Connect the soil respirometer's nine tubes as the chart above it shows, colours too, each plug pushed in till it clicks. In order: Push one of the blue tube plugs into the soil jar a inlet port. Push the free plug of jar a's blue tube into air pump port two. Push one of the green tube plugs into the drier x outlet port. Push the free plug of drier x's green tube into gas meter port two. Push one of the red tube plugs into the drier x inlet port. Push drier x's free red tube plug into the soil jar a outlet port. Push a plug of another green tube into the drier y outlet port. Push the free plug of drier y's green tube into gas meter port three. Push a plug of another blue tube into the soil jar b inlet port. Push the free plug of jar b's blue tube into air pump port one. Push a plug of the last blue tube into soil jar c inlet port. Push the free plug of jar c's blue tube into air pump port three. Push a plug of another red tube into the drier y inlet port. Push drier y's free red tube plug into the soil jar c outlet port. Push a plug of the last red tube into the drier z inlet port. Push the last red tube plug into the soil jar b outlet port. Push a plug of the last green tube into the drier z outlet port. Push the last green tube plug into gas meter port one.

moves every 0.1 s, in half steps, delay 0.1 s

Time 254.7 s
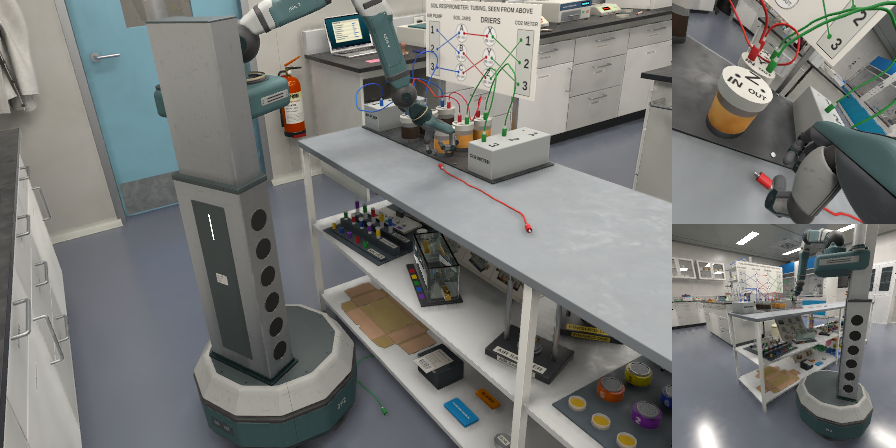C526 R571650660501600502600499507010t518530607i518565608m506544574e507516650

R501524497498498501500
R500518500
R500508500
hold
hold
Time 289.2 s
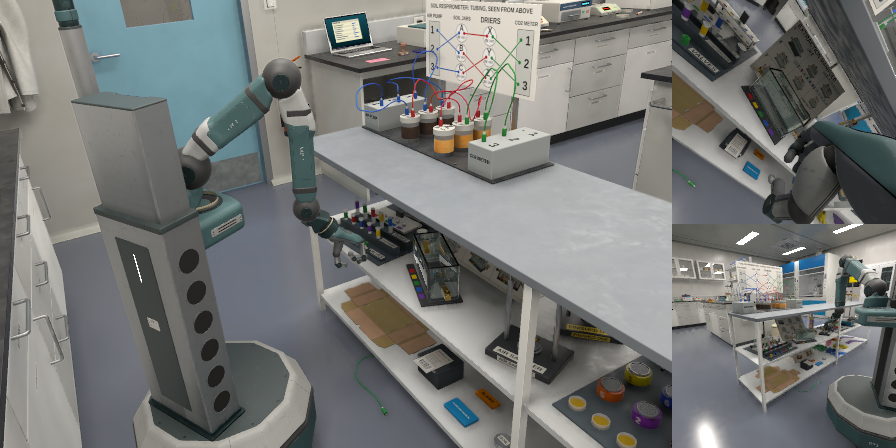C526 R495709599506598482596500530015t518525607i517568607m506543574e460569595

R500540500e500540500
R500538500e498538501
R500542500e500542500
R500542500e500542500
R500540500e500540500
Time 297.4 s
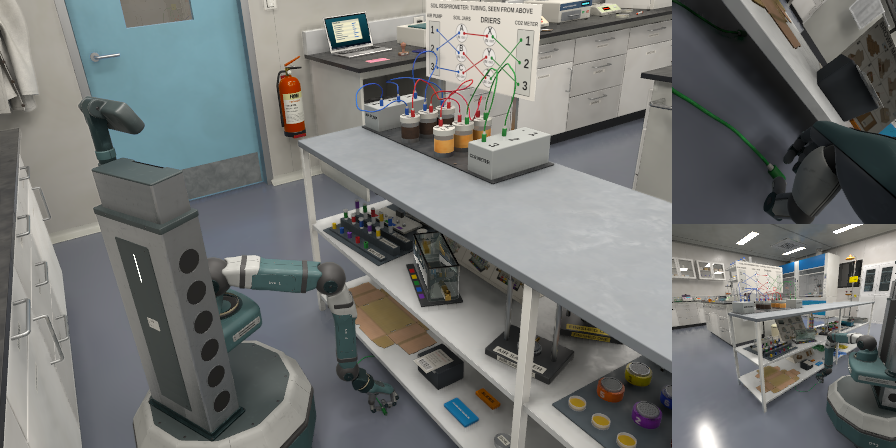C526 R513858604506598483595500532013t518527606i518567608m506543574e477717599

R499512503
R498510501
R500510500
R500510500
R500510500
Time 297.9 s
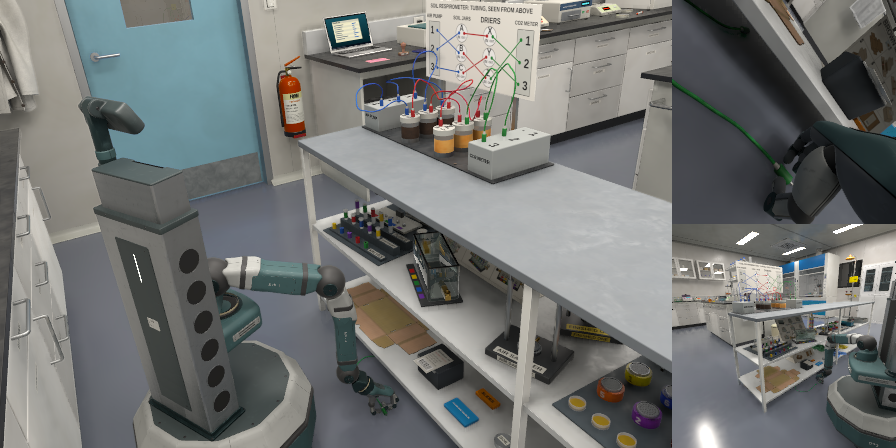C526 R513861604506598483595500532013t518527606i518567608m506543574e476720599

R500510500
R500512500
R500500500
Rt500500501
hold
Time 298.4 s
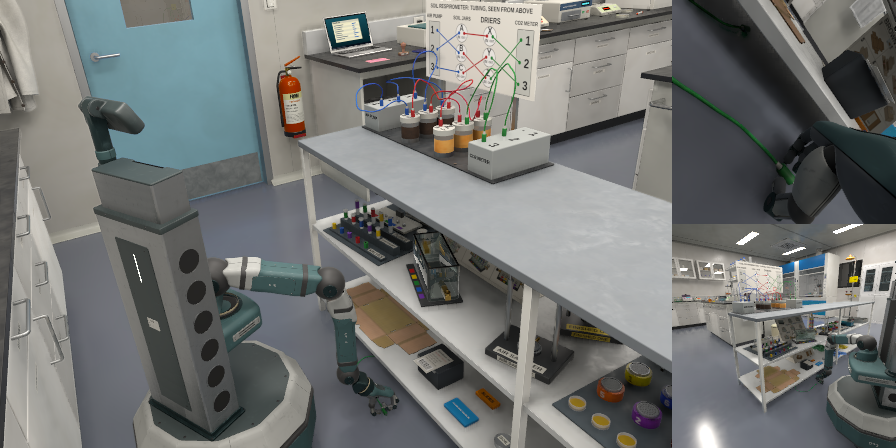C526 R513862604506598483595500532013t517527606i518566607m506543574e476722599

Ri499501501
Ri499501502
hold
Ri499502502
R497502499
R496504499498498501500t500504500i500498501
Rt500505500i500495501
Rt500505500
Ri501495500
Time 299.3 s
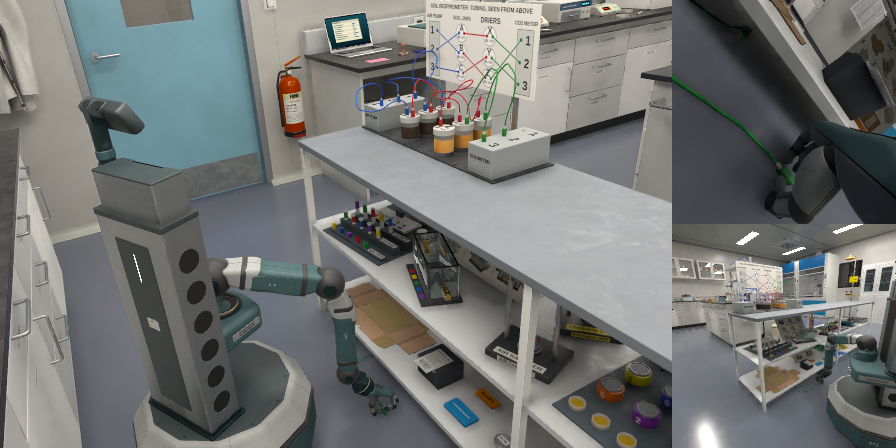C526 R513862604506598483594500533010t517530607i517565608m506543574e476721599

Ri501494500
Rt500501500
Rt500498499i500499499
Rt500500499i500499499m500500498
Rt500502498i500497498m500500497
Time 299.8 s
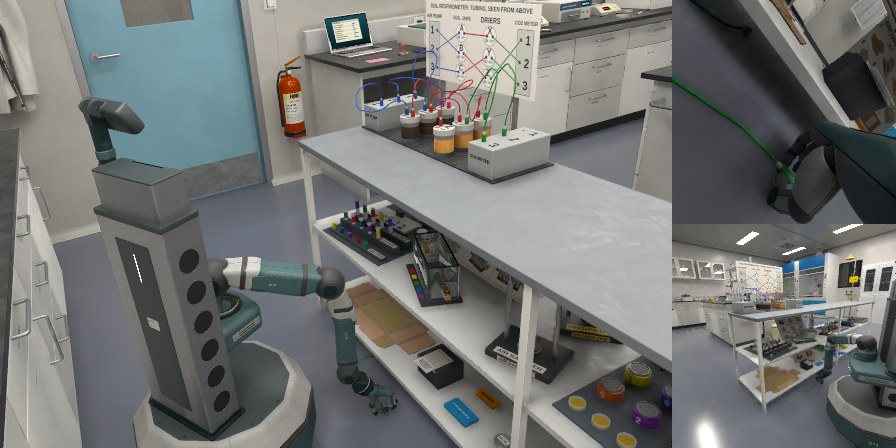C526 R513862604506598483594500533004t517532607i518560608m506543574e476721599

Rt501504499i501496499m500500497
Rm500500497
Rm500500497
Ri500496500m500500497
Rm500500497
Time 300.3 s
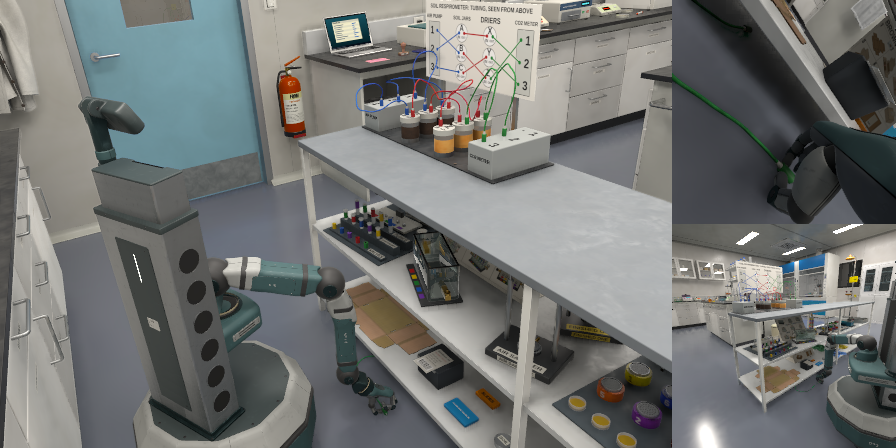C526 R513862604506598483594500533003t518534606i519559606m506543569e476722599

Rt500503499m500500497
Rt500504498i501496498m500500497
Rt500507497i501493497
R497502499t501509496i502491496m500501498
R497498499
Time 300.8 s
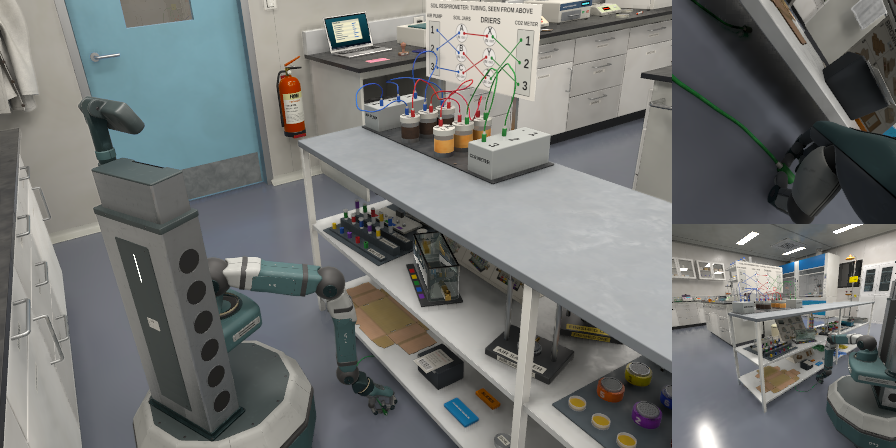C526 R513862604506598483594500533002t518534606i518558607m506543565e476722599

R497496499t501509496i502491496m500501498
R500492500
R500488500t501505498i500494497
R500482500t501503499i500496498
R499476498
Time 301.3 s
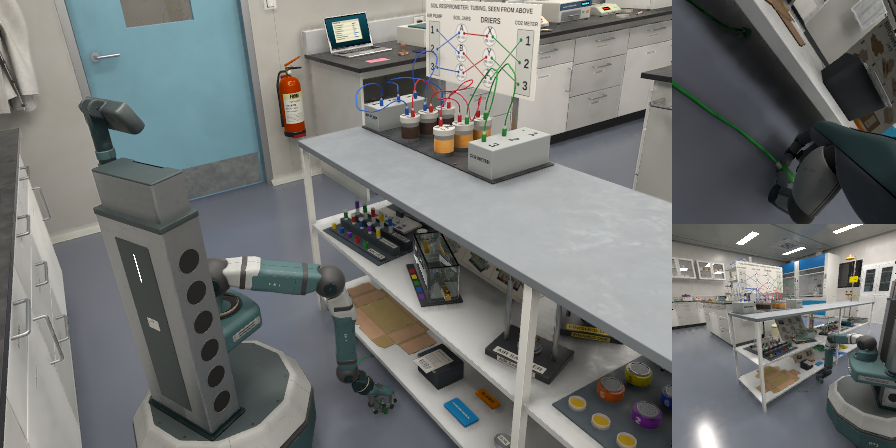C526 R512860604506598482594500533002t518535606i519558608m506545563e476720599

R493464490500502500500
R483452478500506500500
R473442467500508500500
R464436459500510500500t500505498i500495497
R463432457500510500500t501506497i501494496
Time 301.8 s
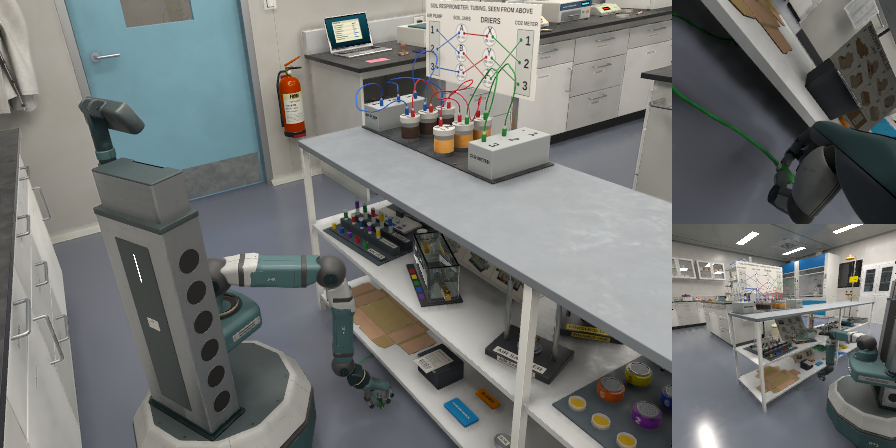C526 R510851601506598483595500530002t518534606i519558608m506545563e478708596

R466428458500510500500t500507497i501493496
R471424463501510502500t501508496i502492496
R478418469499508503500t501509496i502491496
R484414476i502491495
R489412485500504500500t501509496
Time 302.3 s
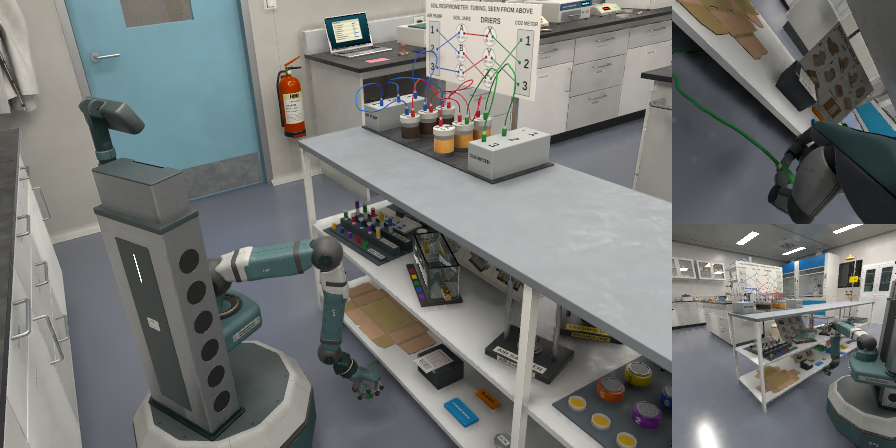C526 R500828590504598482598500521002t518534606i519557608m506545563e477688589

R494412489
R498410492
R498410494t501508496
R501410497t501509496
R502410499
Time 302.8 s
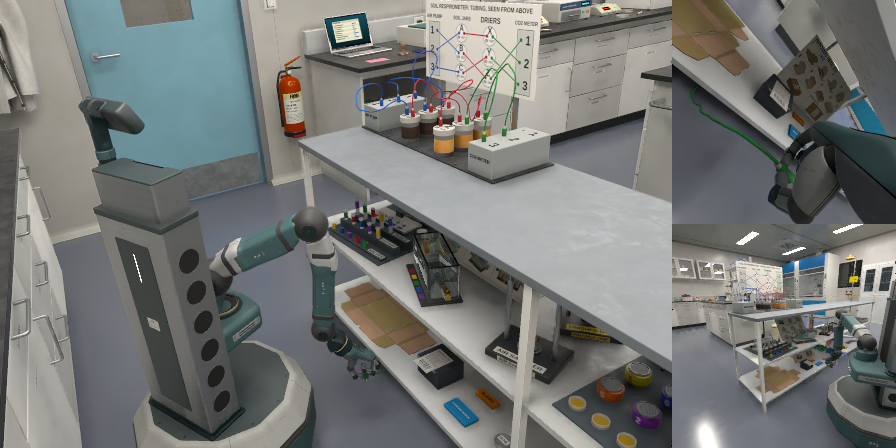C526 R498804587504598482598500519002t518534606i520557608m506545563e467663588

R503408501t501507497i500493496
R503410501t501503499i500496498
R503410501
R503410503
R502410506
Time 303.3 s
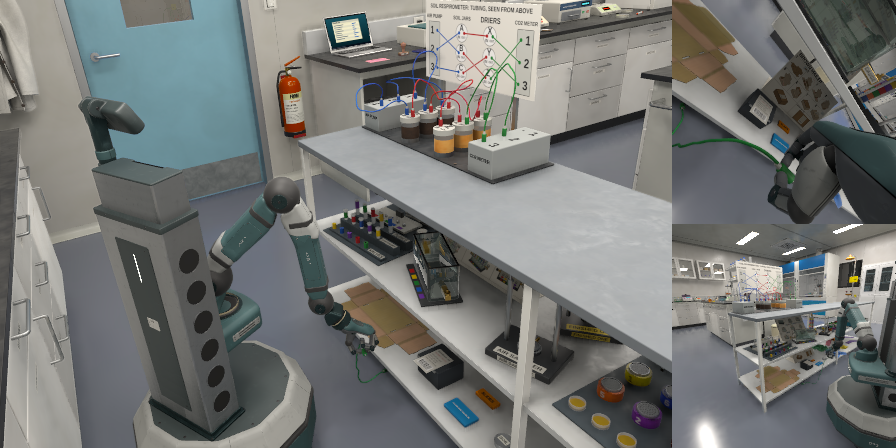C526 R499779587504598482598500519002t518534606i519558608m506545563e449641589

R501410510500496500500
R498410515
R497412524501494502500
R493416532501492502500
R491418538500490500500t500505498i500495497
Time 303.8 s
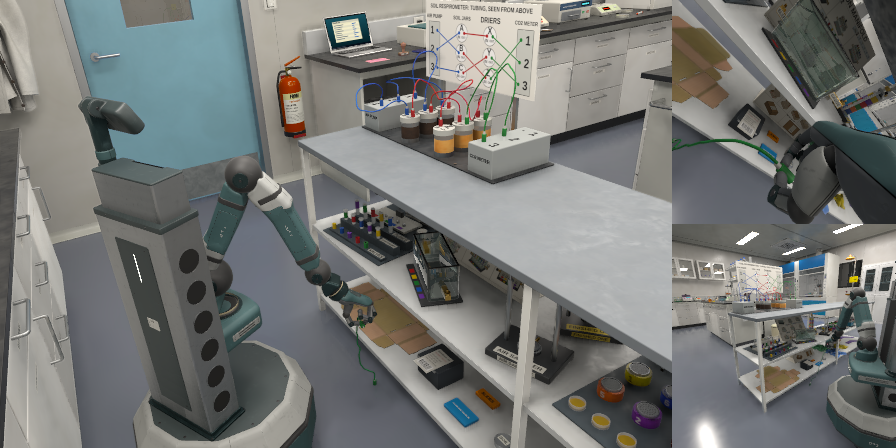C526 R499755591504598482597500522002t518534606i519558608m506545563e425626591

R491422545500488500500t501506497i501494496
R489426552500486500500t501507497i501493496
R487430559500484500500t501508496i501492495
R484434564501482502500t501509496i501491495
R484440568501482502500
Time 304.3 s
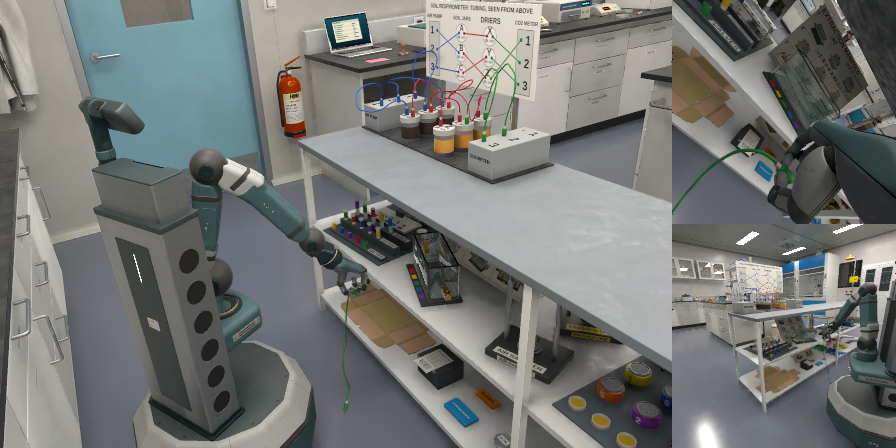C526 R496734603507598482594500534002t518534606i519557607m506545563e403620592

R481442573500480500500
R479444574500480500500t501509496
R475446575501480502500
R473448574503480501500
R471448574502480499500
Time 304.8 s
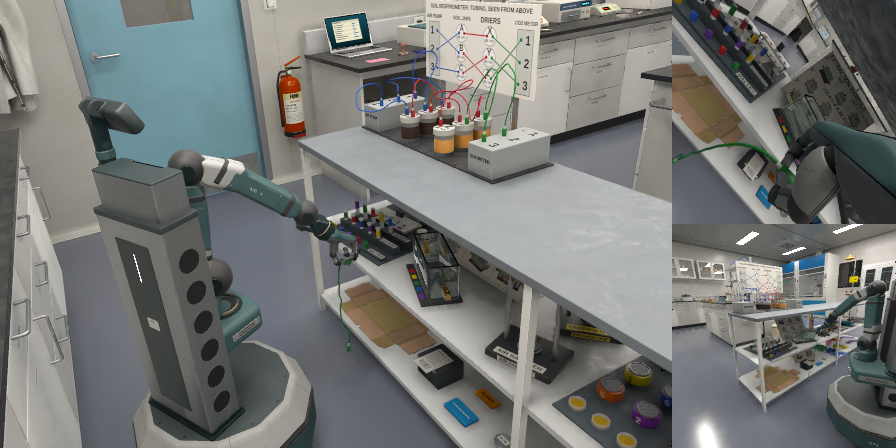C526 R490718621509598483586501551002t518534606i518557607m506545563e390619591

R469448575500478500500
R465450574501478502500
R464454572503480501500
R474472550502486499500
R488490523
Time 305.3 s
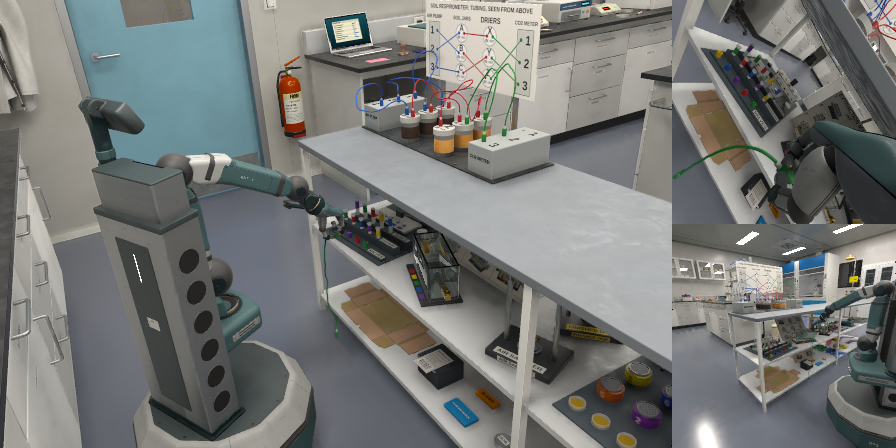C526 R482704640512598486575500567002t518534606i518557607m506545563e384620586

Rt501508497
Rt500505498i501494497
Rt500503499i501496498
hold
hold
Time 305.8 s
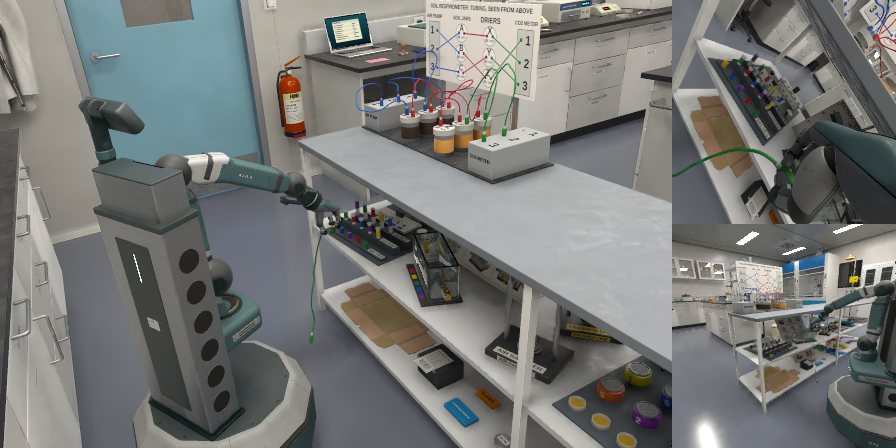C526 R481702642513598487573500569002t518534606i518557608m506545563e383620586

hold
hold
hold
hold
hold
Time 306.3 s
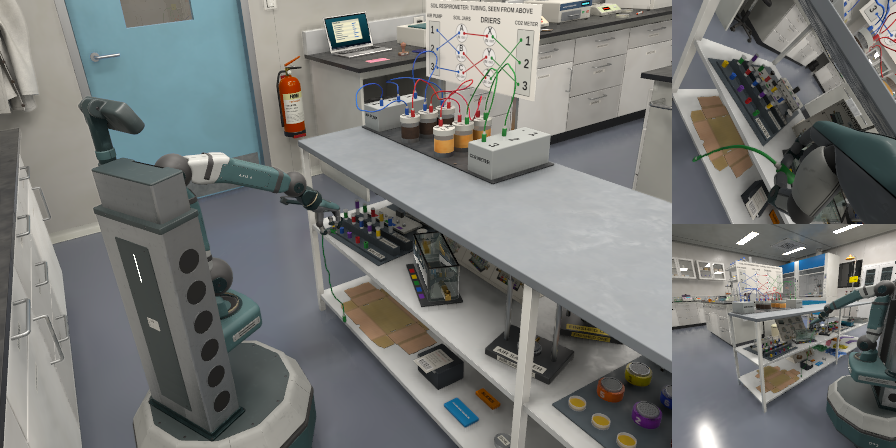C526 R481702642513598487573500569002t518534606i519557608m506545563e383620586

hold
hold
hold
hold
hold
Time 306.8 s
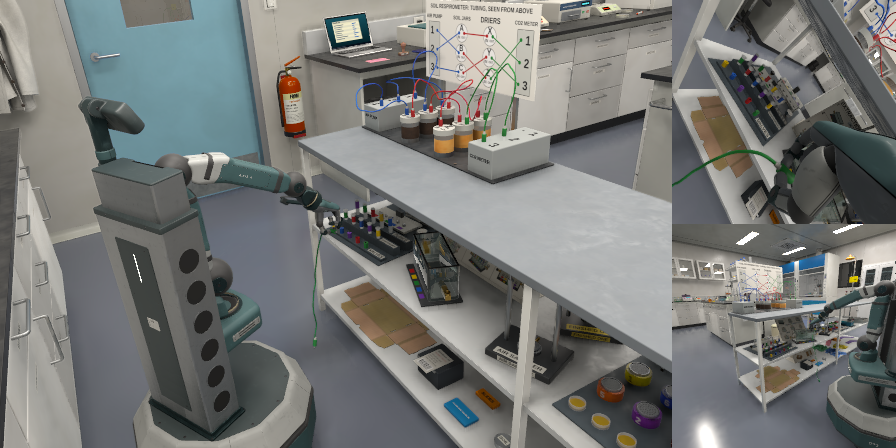C526 R481703642513598487573500569002t518534606i519557608m506545563e383620586

hold
hold
hold
hold
hold
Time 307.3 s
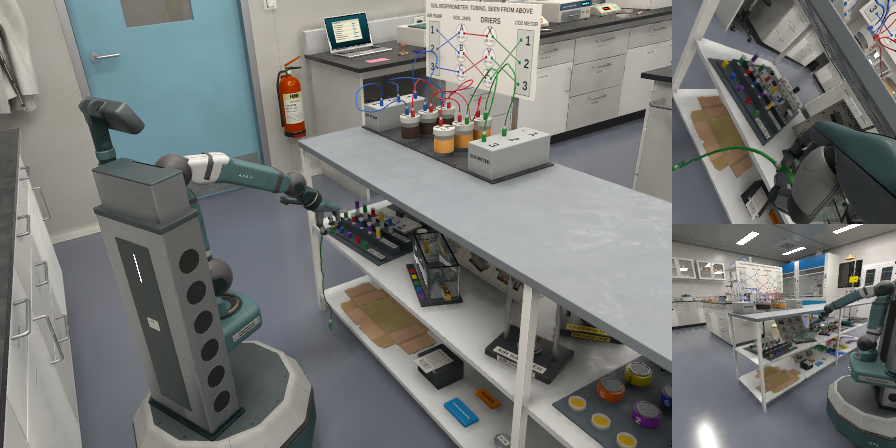C526 R481703642513598487573500569002t518534606i519557608m506545563e383620586

hold
hold
hold
hold
hold
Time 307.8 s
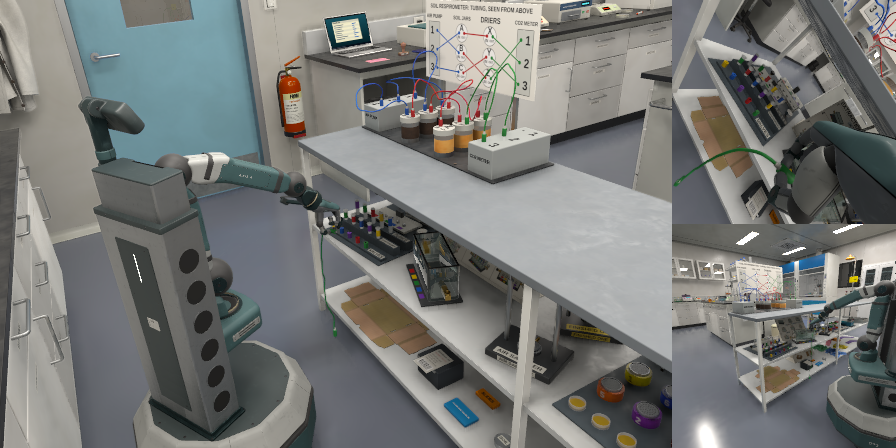C526 R481703642513598487573500569002t518534606i519557608m506545563e383620586

hold
hold
hold
hold
hold
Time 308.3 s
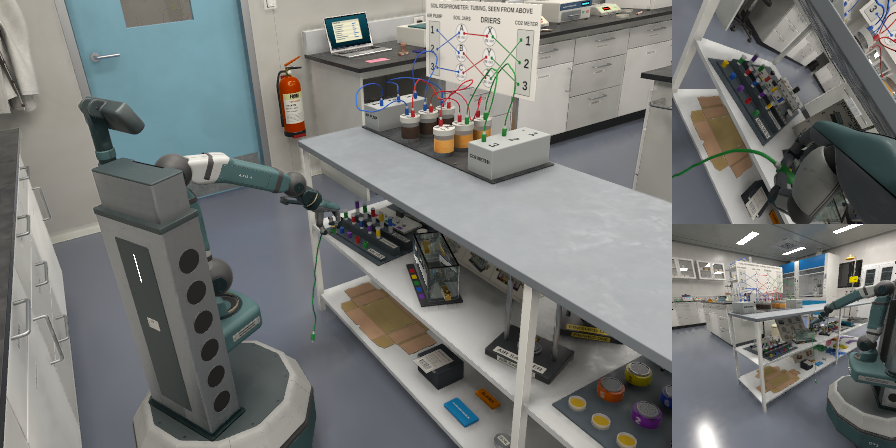C526 R481703642513598487573500569002t518534606i519557608m506545563e383620586

hold
hold
hold
hold
hold
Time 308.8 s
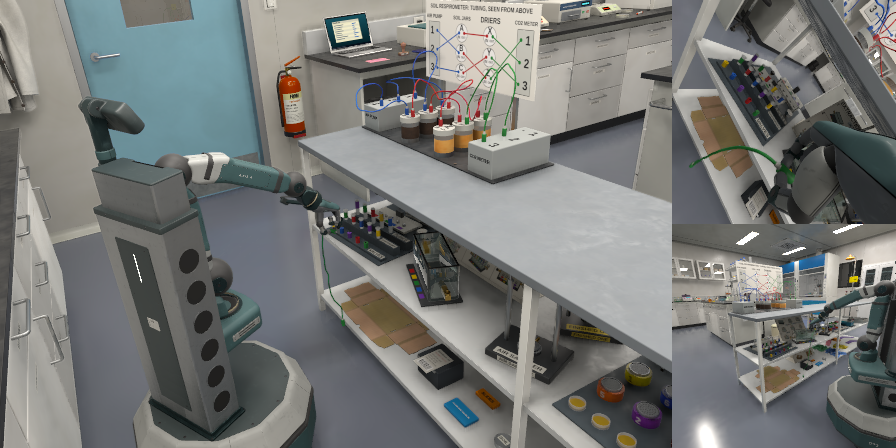C526 R481703642513598487573500569002t518534606i519557608m506545563e383620586

hold
hold
hold
hold
hold
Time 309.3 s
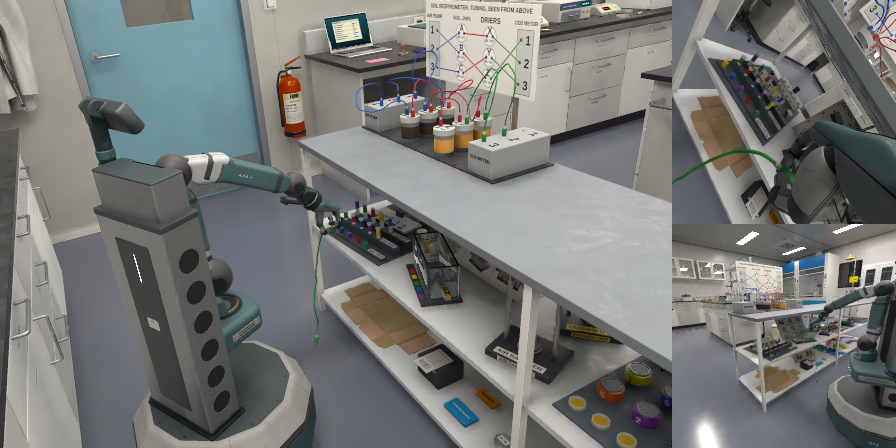C526 R481703642513598487573500569002t518534606i519557608m506545563e383620586

hold
hold
hold
hold
hold
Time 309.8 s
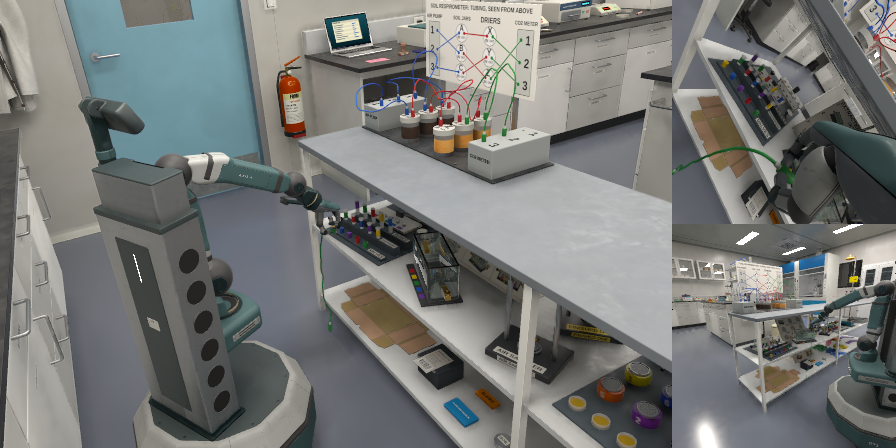C526 R481703642513598487573500569002t518534606i519557608m506545563e383620586

hold
hold
hold
hold
hold
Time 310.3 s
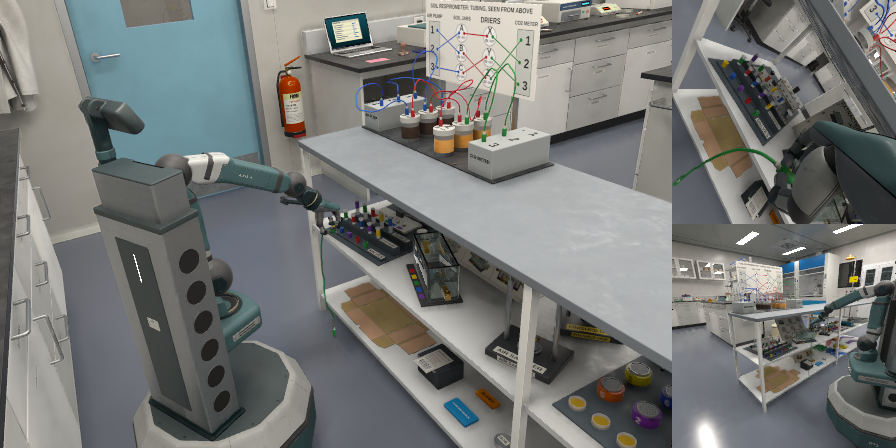C526 R481703642513598487573500569002t518534606i519557608m506545563e383620586

hold
hold
hold
hold
R500494500
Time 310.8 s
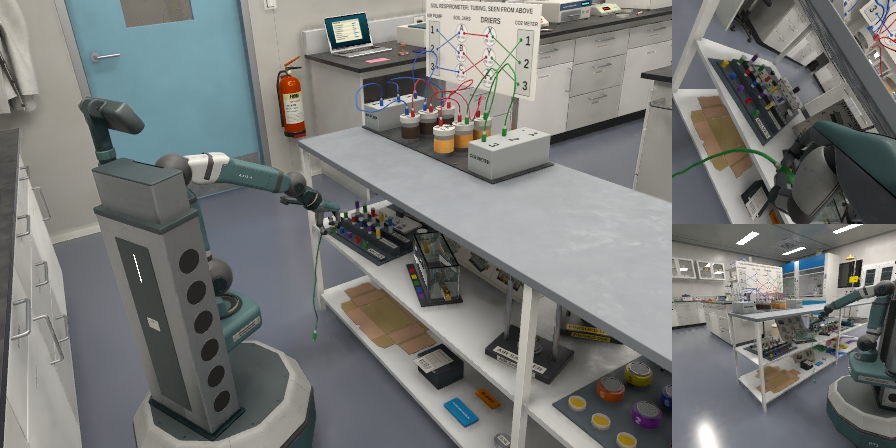C526 R481703642513598487573500569002t518534606i519557608m506545563e383620586

R500488500e503488501
R501482502e503478501
R501476502e503472501
R500470500e500470500
R500464500e500464500
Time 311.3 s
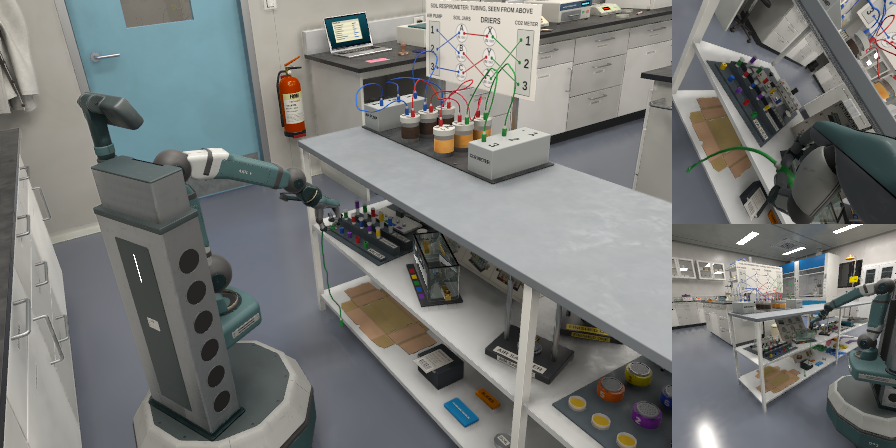C526 R481699643513598487573500569002t518534606i519557608m506545563e383616586

R500458500e500460500
R500452500e497458499
R500450500e497458499
R500452500e497458499
R500456500e500458500
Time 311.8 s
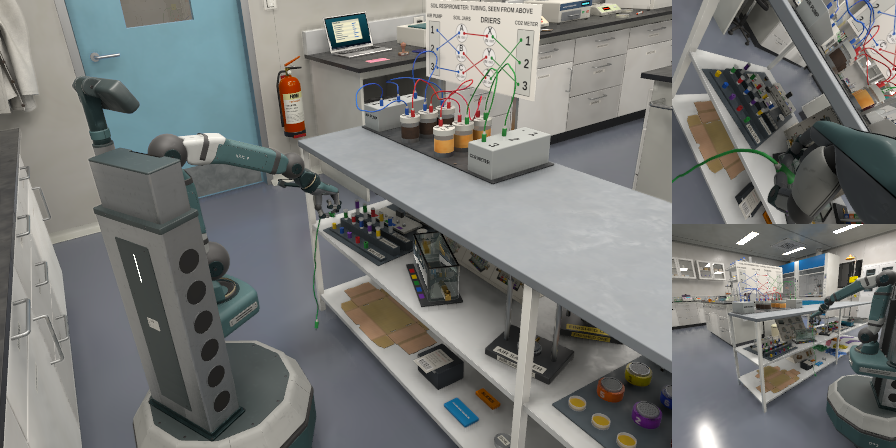C526 R481687642513598487573500569002t518534606i519557608m506545563e383605586

R500456500e500458500
R500458500e500458500
R500458500e500458500
R500458500e500458500
R498460501e503458501
